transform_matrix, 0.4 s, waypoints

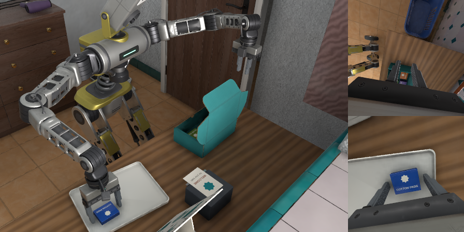R 482 -513 20, 17 -4 -99, -21 -98 0, 89. L 529 259 226, 1 -1 -100, 100 -8 1, 29. Base. Camera 1043 -920 928, -47 64 -61, 79 61 3
right matrix: 0.964 -0.206 0.166 0.482 -0.203 -0.979 -0.035 -0.513 0.170 0.000 -0.985 0.020; gripper: 0.089
left matrix: 0.075 0.997 0.008 0.529 0.997 -0.075 -0.005 0.259 -0.005 0.008 -1.000 0.226; gripper: 0.029
base: 0.000 0.000 0.000

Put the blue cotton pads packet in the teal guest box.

right matrix: 0.964 -0.206 0.167 0.482 -0.203 -0.978 -0.035 -0.513 0.171 0.000 -0.985 0.021; gripper: 0.056
left matrix: 0.076 0.997 0.009 0.529 0.997 -0.076 -0.003 0.259 -0.002 0.009 -1.000 0.226; gripper: 0.030
